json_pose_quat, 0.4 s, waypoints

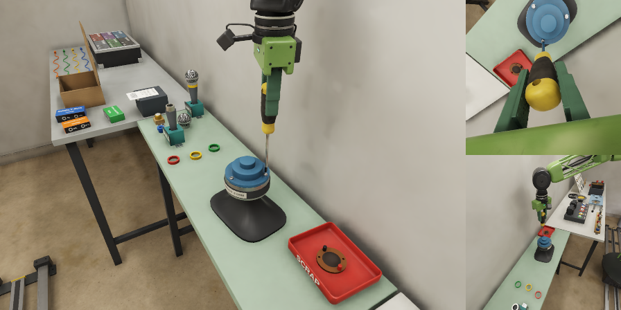R 995 -147 284, 0 1 -100, 88 48 0, 33. Base. Camera 504 -286 530, 75 33 -57, 39 -92 -2
{"arm": {"position": [0.995, -0.147, 0.284], "rotation": [0.001, -0.512, -0.859, -0.003], "gripper": 0.033}, "base": [0.000, 0.000, 0.000]}

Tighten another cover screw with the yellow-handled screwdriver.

{"arm": {"position": [0.994, -0.146, 0.285], "rotation": [0.002, -0.215, -0.977, -0.003], "gripper": 0.000}}
